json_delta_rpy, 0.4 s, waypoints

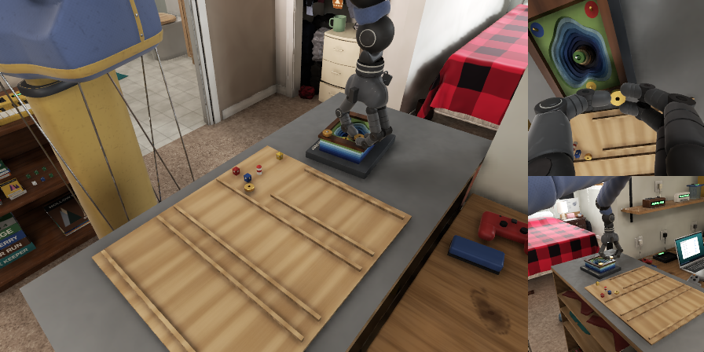R 845 41 951, 1 1 -100, 86 -52 0, 12, tips 0 -19 158, 15 16 160, -15 16 160. Camera 953 -728 1438, -35 69 -63, 91 42 -4

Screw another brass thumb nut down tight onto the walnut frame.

{"arm": {"position": {"x": -0.4, "y": -0.5, "z": -6.8}, "rotation": {"roll": 0.0, "pitch": -0.1, "yaw": 0.0}, "grip": 0.00, "thumb": {"thumb_x": 0.0, "thumb_y": 3.9, "thumb_z": -1.6}, "index": {"index_x": 0.0, "index_y": -2.9, "index_z": -1.4}, "middle": {"middle_x": 0.0, "middle_y": -3.6, "middle_z": -1.4}}}
